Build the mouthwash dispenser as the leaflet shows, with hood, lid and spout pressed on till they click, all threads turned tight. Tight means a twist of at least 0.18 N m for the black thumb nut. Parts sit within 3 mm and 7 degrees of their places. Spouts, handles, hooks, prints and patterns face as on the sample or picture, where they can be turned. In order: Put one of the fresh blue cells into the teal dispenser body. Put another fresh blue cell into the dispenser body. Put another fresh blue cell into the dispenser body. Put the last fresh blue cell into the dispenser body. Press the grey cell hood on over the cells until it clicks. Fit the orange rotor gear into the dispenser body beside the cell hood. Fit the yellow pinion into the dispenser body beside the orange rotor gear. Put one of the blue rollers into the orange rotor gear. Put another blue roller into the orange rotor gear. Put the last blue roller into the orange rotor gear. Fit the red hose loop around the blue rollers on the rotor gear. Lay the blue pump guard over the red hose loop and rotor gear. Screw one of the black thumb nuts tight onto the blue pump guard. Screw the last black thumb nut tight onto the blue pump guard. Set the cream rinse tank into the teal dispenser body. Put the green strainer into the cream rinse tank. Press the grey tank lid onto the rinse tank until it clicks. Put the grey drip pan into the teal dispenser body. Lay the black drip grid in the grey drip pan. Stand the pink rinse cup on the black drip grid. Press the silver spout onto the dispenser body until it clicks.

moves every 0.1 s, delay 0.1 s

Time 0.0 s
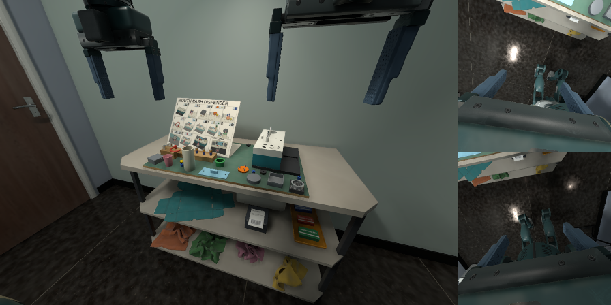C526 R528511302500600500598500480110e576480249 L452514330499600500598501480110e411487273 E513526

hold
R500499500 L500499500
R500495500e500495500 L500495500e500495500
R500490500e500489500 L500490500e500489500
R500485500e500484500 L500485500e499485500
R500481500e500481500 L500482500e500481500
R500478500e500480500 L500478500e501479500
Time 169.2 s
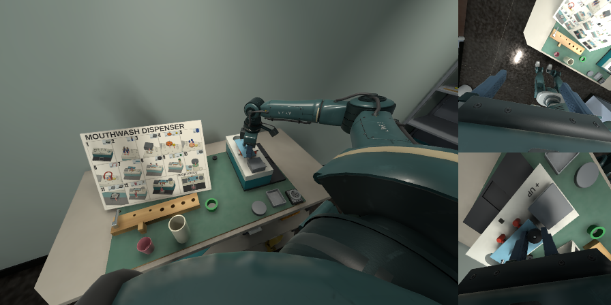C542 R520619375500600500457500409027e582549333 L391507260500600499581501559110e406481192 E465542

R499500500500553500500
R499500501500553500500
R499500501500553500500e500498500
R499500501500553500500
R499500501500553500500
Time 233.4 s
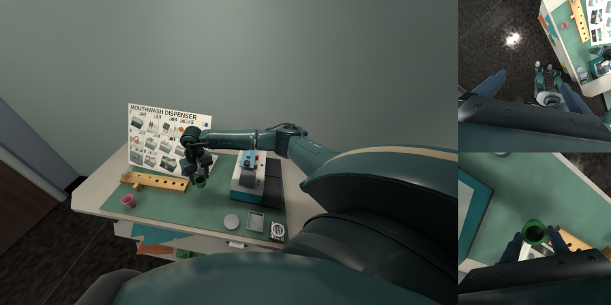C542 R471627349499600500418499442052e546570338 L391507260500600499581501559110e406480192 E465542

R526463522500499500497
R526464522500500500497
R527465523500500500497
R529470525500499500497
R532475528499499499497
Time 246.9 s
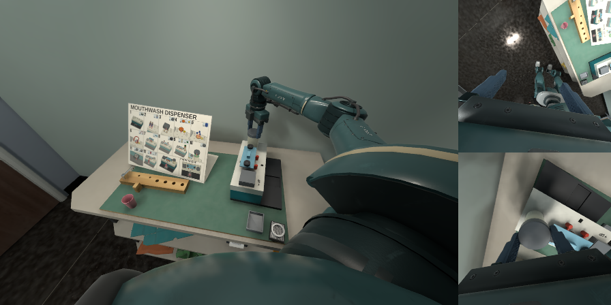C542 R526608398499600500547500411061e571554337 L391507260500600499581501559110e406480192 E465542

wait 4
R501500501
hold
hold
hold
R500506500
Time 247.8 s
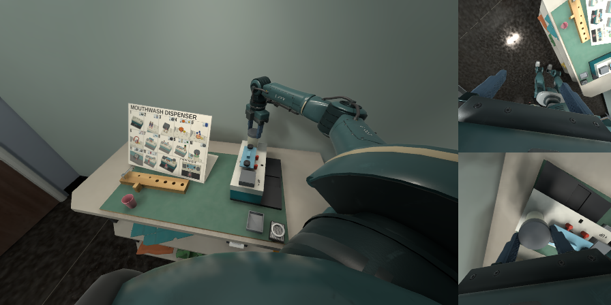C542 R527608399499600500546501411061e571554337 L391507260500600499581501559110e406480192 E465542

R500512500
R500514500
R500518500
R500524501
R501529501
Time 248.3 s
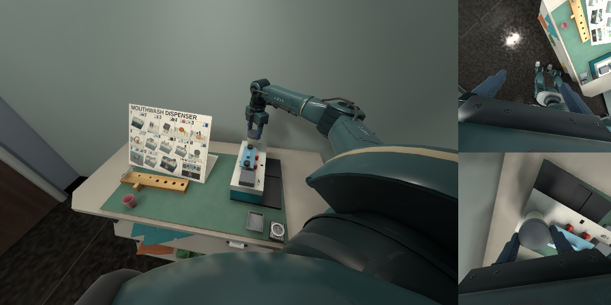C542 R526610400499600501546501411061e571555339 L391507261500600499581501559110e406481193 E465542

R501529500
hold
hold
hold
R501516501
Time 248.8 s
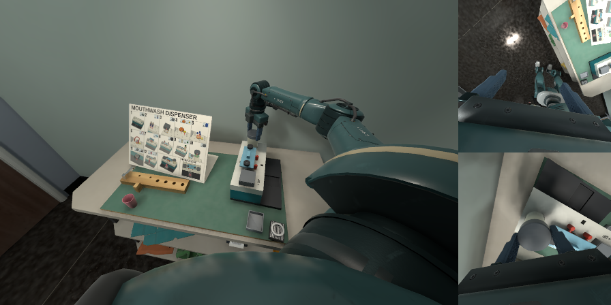C542 R526611400498600501546501411061e570556339 L391507260500600500581500559110e406481194 E465542

R501508500
R501504500
R501501500
R501500500
hold
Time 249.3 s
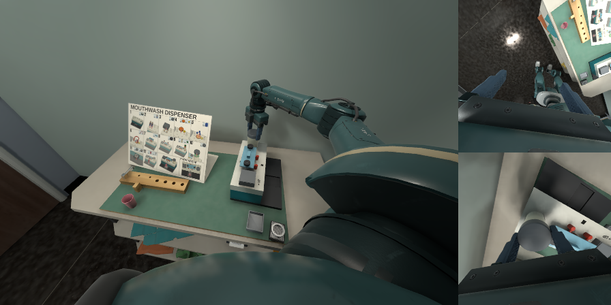C542 R526611399498600500546501411061e571555337 L391506260500600499581501559110e406480192 E465542

hold
R501500500500500499510
R500500500500500500508
hold
hold
hold
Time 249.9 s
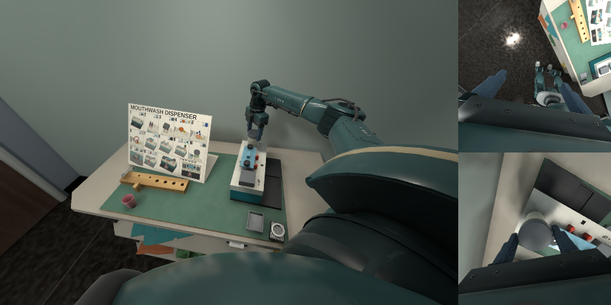C542 R526611399499600500546501411069e571555337 L391507260500600499581501559110e406480192 E465542

R500494500
R500488500
R500486500
R500488500
R500492500
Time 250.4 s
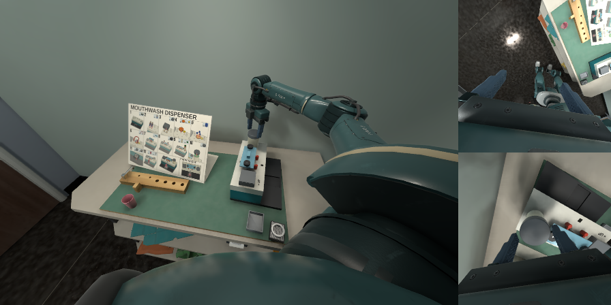C542 R526606399499600500547501411069e571554337 L391507260500600499581501559110e406480192 E465542

hold
hold
hold
R500501500500500500463
hold
hold
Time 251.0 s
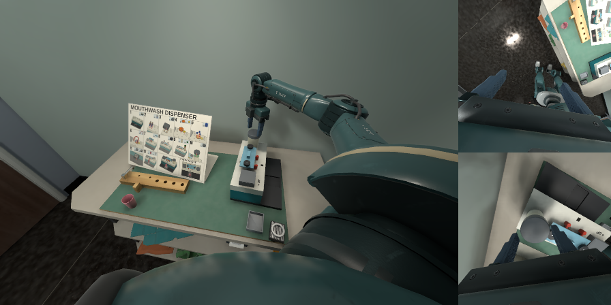C542 R526605399499600500546501411057e571553337 L391507260500600499581501559110e406480192 E465542

hold
hold
hold
hold
hold
R500503500
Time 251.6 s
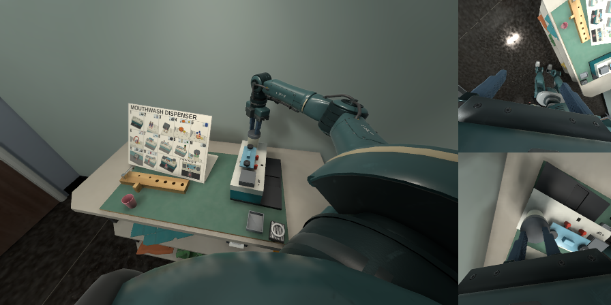C542 R526605399499600500546501411032e571553337 L391507260500600499581501559110e406480192 E465542

R500509500
R500513500
R500517500
R500524500
R501530501
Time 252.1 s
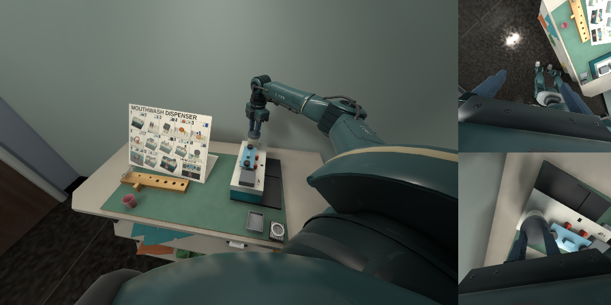C542 R526606400498600501546501411032e571554339 L391507261500600500581500559110e406481194 E465542

R501532501
R500504504
hold
hold
hold
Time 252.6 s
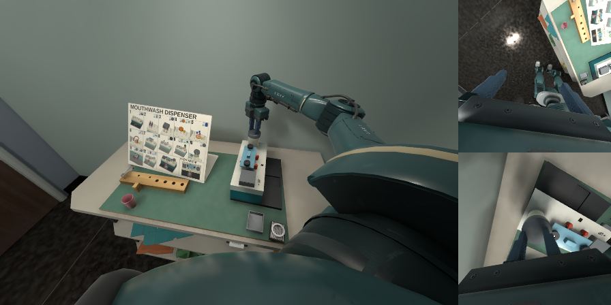C542 R526606399499600499547500412032e570554338 L391507260500600499581501559110e406480192 E465542

R501504500
hold
R501502500
R501501500
R501500500
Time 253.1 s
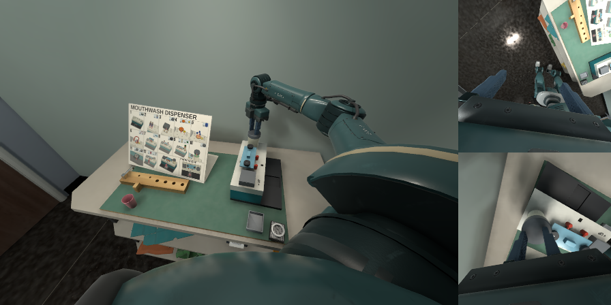C542 R526606399499600500547501411032e571554338 L391507260500600499581501559110e406480192 E465542

R500494500
R500488500
R500490500
R500496500
hold
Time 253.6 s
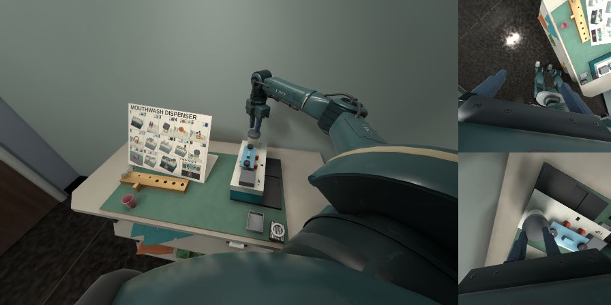C542 R526602399499600500546501411032e571553338 L391507260500600499581501559110e406480192 E465542

hold
B500499499
B496496490
B491490473
B485483456
B480478445
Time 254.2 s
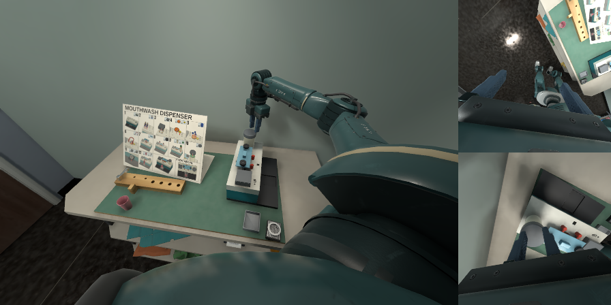C542 R527602399499600500547501411032e576553337 L391507261500600499581500559110e408481195 E465542

B478476441
B480478444
B484482453
B490488469
B496495487
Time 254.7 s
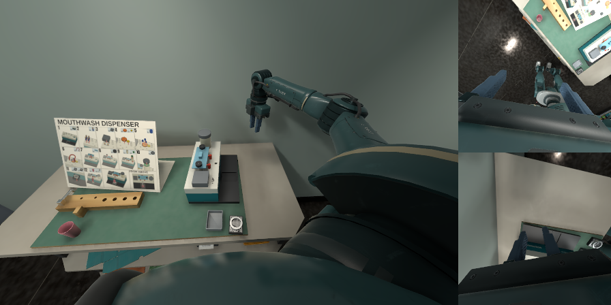C542 R526602399498600500546501411032e570553338 L391506260499600499581501559110e406480192 E465542

hold
hold
hold
hold
hold
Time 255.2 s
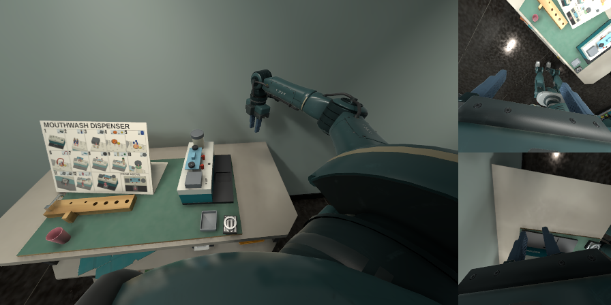C542 R526602399499600500547501411032e571553338 L391507260500600499581501559110e406480192 E465542

hold
hold
R495498491500497501536
R488497480499492501500
R482500469499488501500
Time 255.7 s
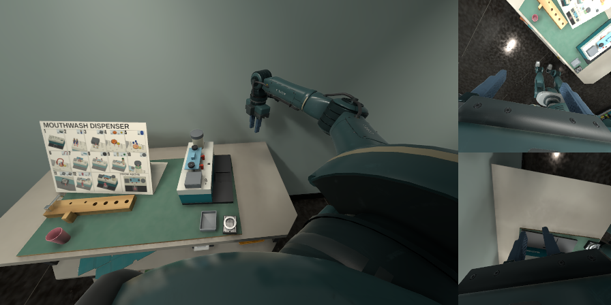C542 R525602396498600500550501413038e573553337 L391507260500600499581501559110e406480192 E465542

R476504460498485502500
R474508456497484503500
R474509456497483503500
R474510455497483502500
R474510455497483502500
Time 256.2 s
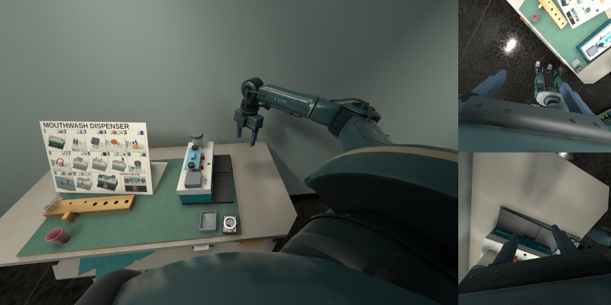C542 R512605374495600495573501432068e578555335 L391507260500600499581501559110e406480192 E465542

R474511456497483502500
R474512457497483502500
R475512457497484502500
R475513457497484501500
R475514456497483501500
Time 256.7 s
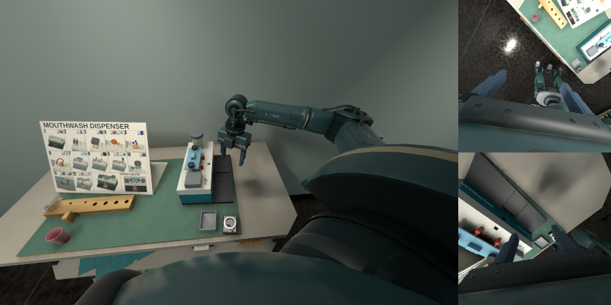C542 R498611349494599489591500458068e573560336 L391507260500600499581501559110e406480192 E465542

R476515457497484501500
R476515457497484501500
R476517459497484501500e475513504
R479525464497486501500e476515502
R483534469497488500500e478519499
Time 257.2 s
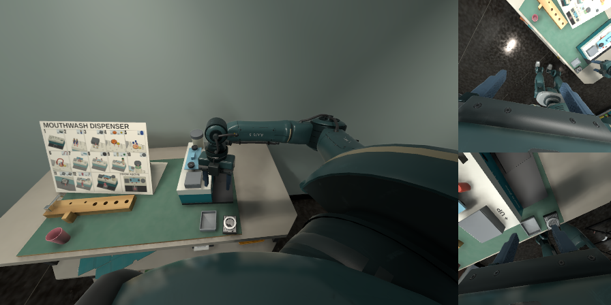C542 R487619328497599483599500485068e564566337 L391507260500600499581501559110e406480192 E465542

R486540475498491500500e481520497
R489542480499492500500
R492539485499494500500
R495531491499497501500
R498517496
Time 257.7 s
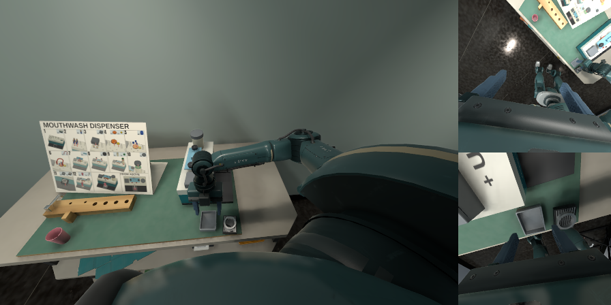C542 R479640314501598479600500503068e553576335 L391507260500600499581501559110e406480192 E465542

hold
R500500500
hold
R500501500
R499508500500499500500
R499516500
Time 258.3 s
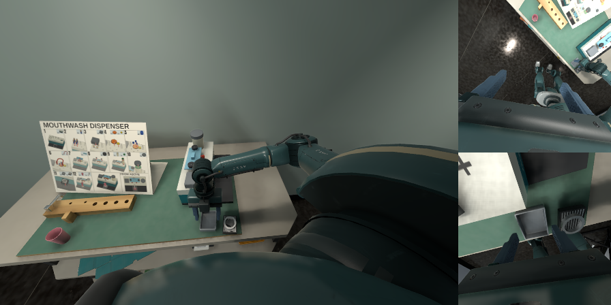C542 R479645313500598479600501504068e552579334 L391507260500600499581501559110e406480192 E465542

R500517500
R501513500
R500506500
hold
hold
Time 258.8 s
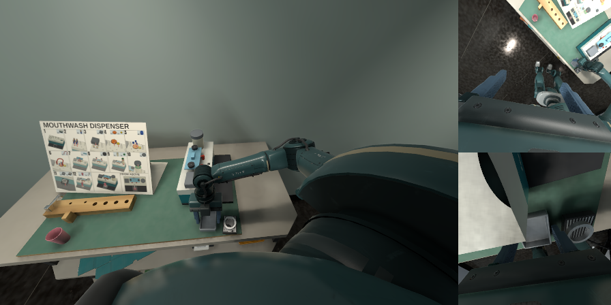C542 R479651313500598479600501505068e552581333 L391507260500600499581501559110e406480192 E465542

R500500500
hold
R500500500500500500492
hold
R500500500500500500492
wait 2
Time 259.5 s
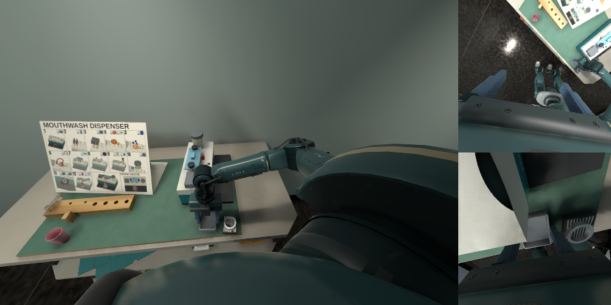C542 R479651313500598479600501505060e552581333 L391507260500600499581501559110e406480192 E465542

R500500500500500500492
R500493500
R500480500
R499466500
R500456501
R500450500
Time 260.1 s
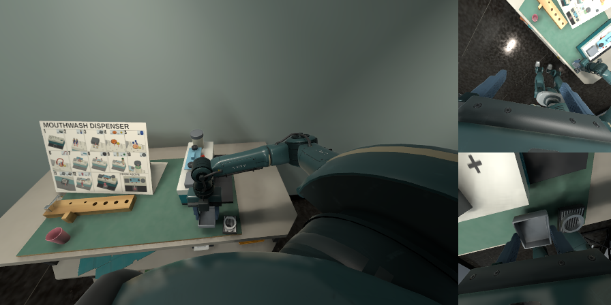C542 R479638313500598479600501504059e553576335 L391507260500600499581501559110e406480192 E465542

R500448500500500499500
R504455503500504499500
R511467508500509500500
R516480513500514500500
R519490516499517500500
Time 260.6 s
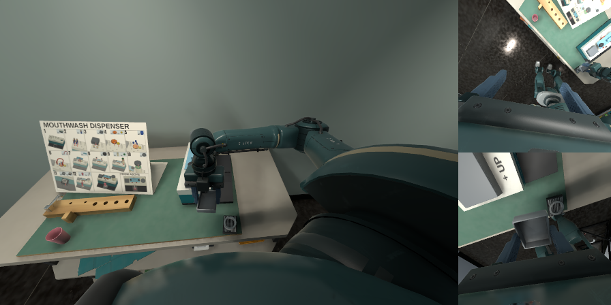C542 R483616316498598480600500492059e559567338 L391507260500600499581501559110e406480192 E465542

R518496518499518500500
R516500519500518500500
R514504519500518499500
R512507520500518500500
R510509520500517500500
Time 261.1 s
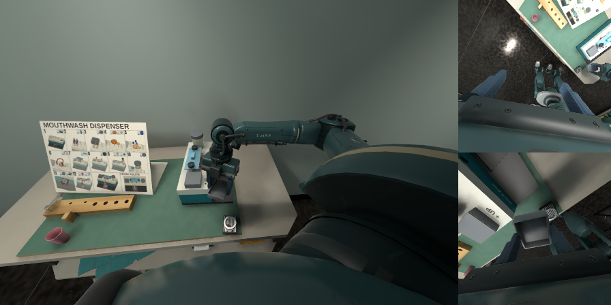C542 R491617327491598481591500458059e572564335 L391507260500600499581501559110e406480192 E465542

R508511521501517500500
R506512522501518500500
R506513522500518500500
R505513522500518500500
R503513521500518500500
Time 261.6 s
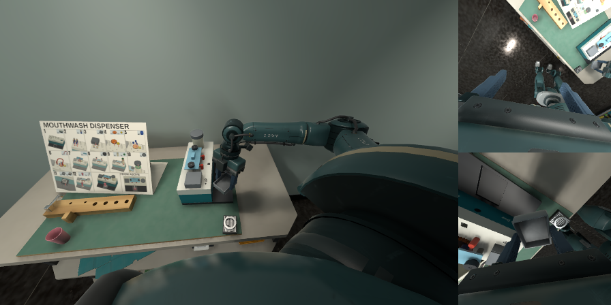C542 R495624339485598485571500430059e577564333 L391507260500600499581501559110e406480192 E465542

R502513522501518500500
R501514523501518500500
R499515524500518500500
R496515524500517500500
R494515525501517500500
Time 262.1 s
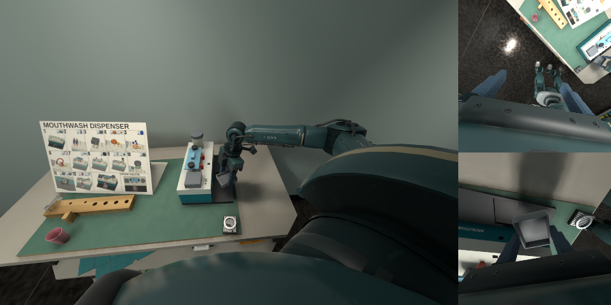C542 R494632352481598491543500410059e575567333 L391507260500600499581501559110e406480192 E465542

R492516525501518500500
R492516525500518500500
R492516524500517500500
R493516521501515500500
R495517516501511500500
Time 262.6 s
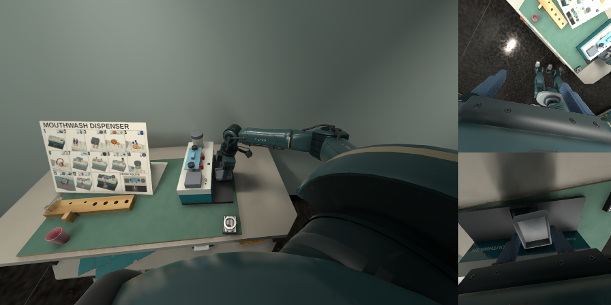C542 R490640364479598497514499401059e569571334 L391507260500600499581501559110e406480192 E465542

R498514509500507500500
hold
R500501501
hold
hold
hold
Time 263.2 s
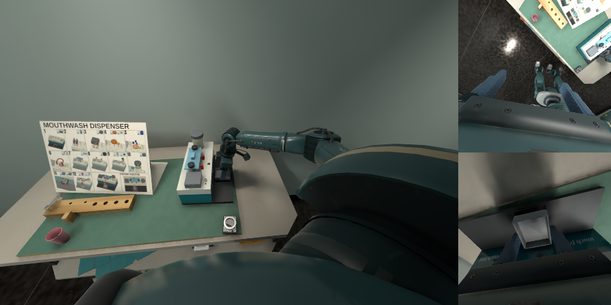C542 R489645368479598499505500400059e565574334 L391507260500600499581501559110e406480192 E465542

hold
R500499499
hold
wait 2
R500502500498500502500
R499503500497500504500
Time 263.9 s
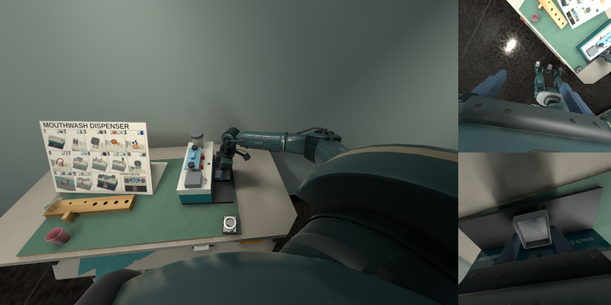C542 R489645368478598497505499400059e565574334 L391507260500600499581501559110e406480192 E465542

R499503499496500505500
R500504499496500504500
R500504500
R500504500
R502504502
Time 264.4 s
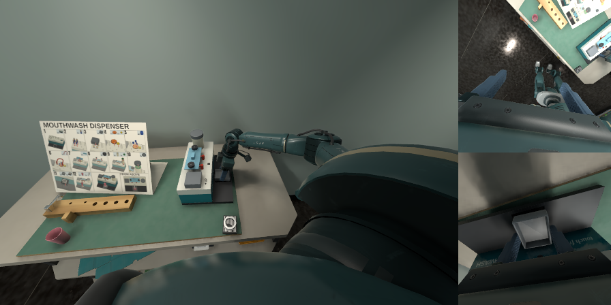C542 R489647367473596493506494400059e566575333 L391507260500600499581501559110e406480192 E465542

R503502503
R502502502504500497500
R500503500507500494500
R499503500
R499502499501500499500
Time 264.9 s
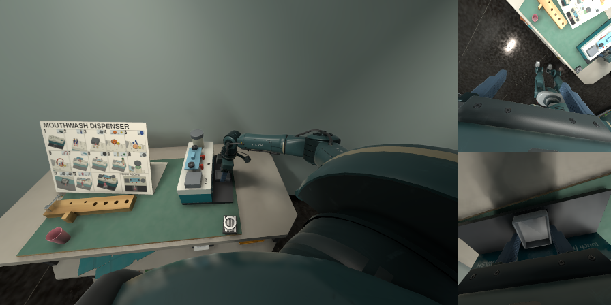C542 R489648368478598499506500400059e565575333 L391507260500600499581501559110e406480192 E465542

R499503499
R499503499
R500502500
hold
hold
hold
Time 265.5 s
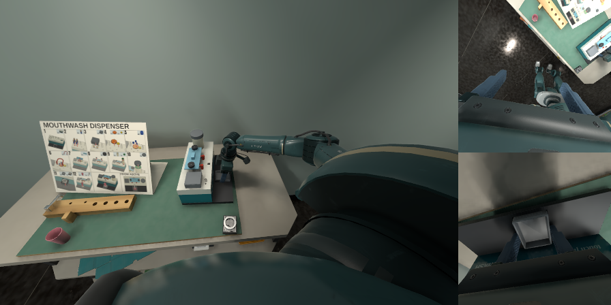C542 R489650368478598499505500400059e564576333 L391507260500600499581501559110e406480192 E465542

hold
hold
R500501500
hold
hold
R500501500500500500510
R500501500500500500508
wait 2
R500492499
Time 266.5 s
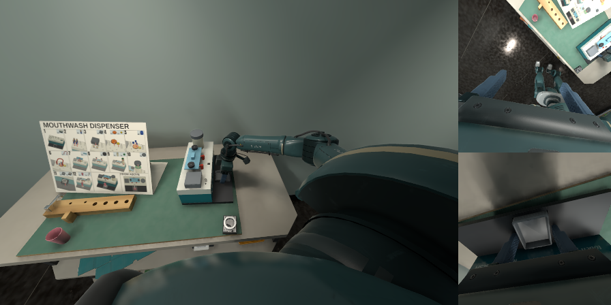C542 R489650368479598499505500400067e564576333 L391507260500600499581501559110e406480192 E465542

R501480498500499500500
R502475489500495499500
R504482474500488497500e512488501
R506490464501484496500
R506493461501483496500
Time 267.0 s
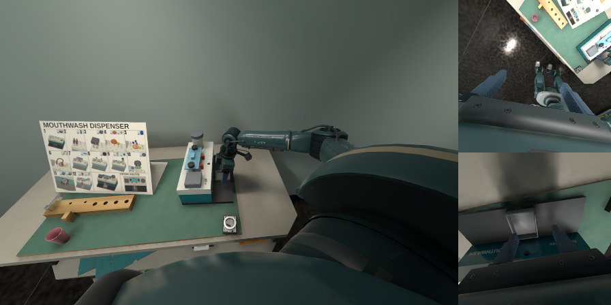C542 R491640358482598497521501402067e570570334 L391506260500600499581501559110e406480192 E465542

R507496459501482496500
R507497459501482496500
R507497460501482495500
R506499461501482496500
R506500462501483496500
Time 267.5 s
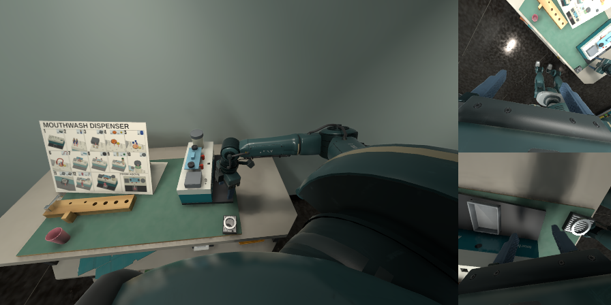C542 R495638336491600496553501415067e574569332 L391506260500600499581501559110e406480192 E465542

R507501461502482496500
R506503461502482497500
R506505461502483497500
R506507466502485497500
R504511475502488498500
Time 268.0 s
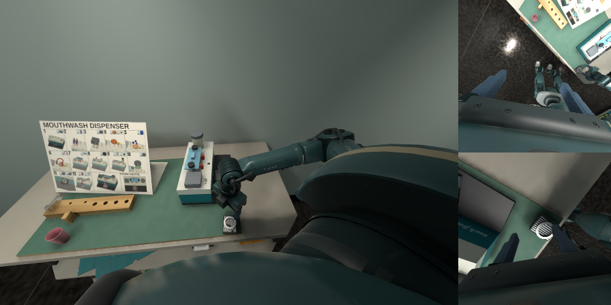C542 R499641315499600499577500437067e572573332 L391506260500600499581501559110e406480192 E465542

R502511484501493499500
R501506493
hold
R500500501500500500500
hold
R500504500500500500492
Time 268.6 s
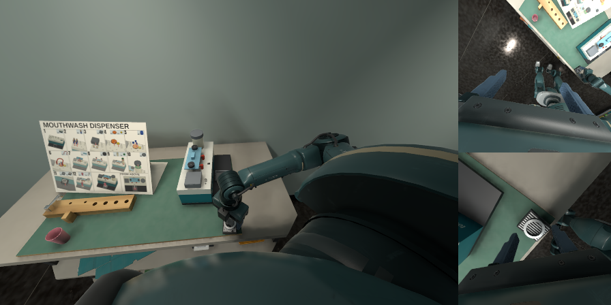C542 R500644311499600500581500442067e571575331 L391506260500600499581501559110e406480192 E465542

R500512500
R500516500
R500513501500500500495
R500508500
R500504500
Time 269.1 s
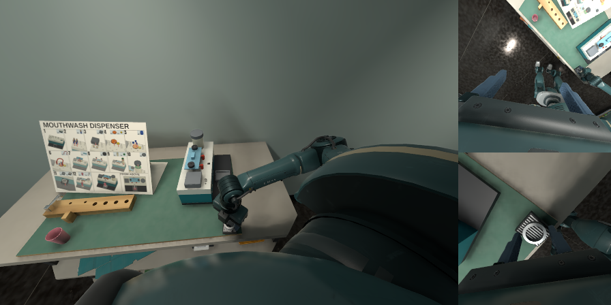C542 R500649311500600500581500442054e571577330 L391506260500600499581501559110e406480192 E465542

hold
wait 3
R500500500500500500460
R500500500500500500460
R500500500500500500460
R500500500500500500460
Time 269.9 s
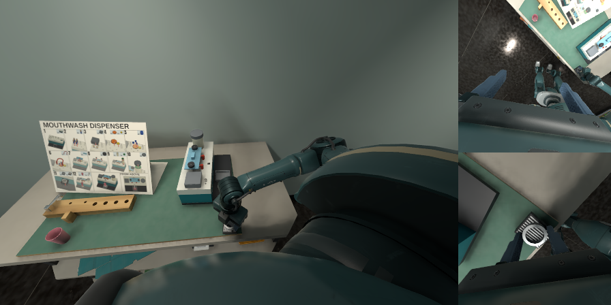C542 R500650311500600500581500442046e571577330 L391506260500600499581501559110e406480192 E465542

R501498501500500500490
R502487504500502500490
R504476508500506500490
R508474516500512499500
R510475523500516500500
